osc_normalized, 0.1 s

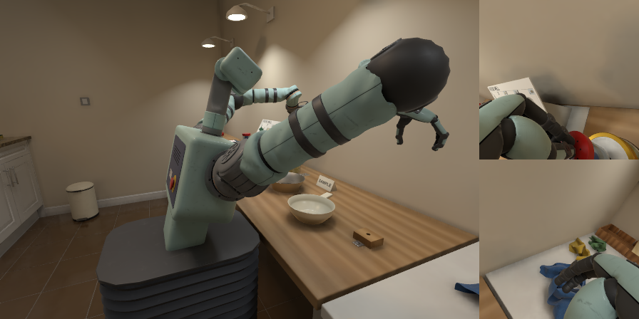R 542 -306 1101, 32 11 -94, 32 -95 0, 60, tips 12 3 104, 18 75 106, 3 75 105. L 660 392 1060, 0 0 -100, -58 -81 0, 0, tips 12 -35 105, 18 -42 105, 4 -42 105. Base. Camera -73 -658 1210, 35 90 -25, 93 -37 -2

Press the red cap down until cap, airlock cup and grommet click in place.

[-0.004, -0.004, 0.001, 0.000, 0.000, 0.000, -0.50, 0.000, 0.000, 0.000, 0.000, 0.000, 0.000, 0.000, 0.000, 0.000, 0.002, 0.001, -0.025, 0.000, 0.000, 0.000, 0.99, 0.000, -0.006, -0.002, 0.000, 0.000, 0.000, 0.000, 0.000, 0.000, 0.000, 0.000, 0.000]
